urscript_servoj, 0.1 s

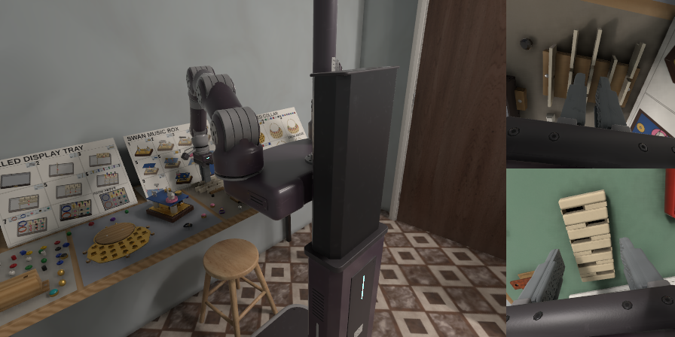R joints 50 52 16 75 0 35 -47, 365 -555 56, 0 0 -100, 6 100 0, 70. L joints -15 58 9 77 0 37 -75, 525 61 51, -1 0 -100, 100 0 -1, 16. Torso joints 786. Base. Camera -462 536 497, 74 -56 -36, -62 -78 -7
servoj([0.8775, 0.9154, 0.2877, 1.3127, -0.0019, 0.6191, -0.8146]) # right
rq_move(65) # right
servoj([-0.2639, 1.0164, 0.1501, 1.3429, 0.0060, 0.6425, -1.3086]) # left
rq_move(212) # left
set_torso([0.786])
set_base([0.000, 0.000, 0.0000])

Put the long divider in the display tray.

servoj([-0.2650, 1.0336, 0.1556, 1.3334, 0.0061, 0.6260, -1.3077]) # left
set_base([0.000, 0.000, -0.0002])
